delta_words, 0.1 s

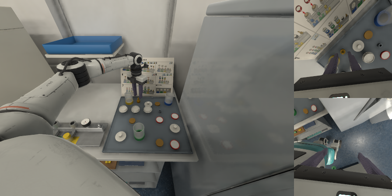R 255 196 -135, 0 100 0, 85 0 -52, 128. L -65 441 555, 0 100 0, 81 0 -59, 40. Base. Head 31 40. Camera 1375, 0 64 77, 100 0 0

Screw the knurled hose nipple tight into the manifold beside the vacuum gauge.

L down 8 B500500500
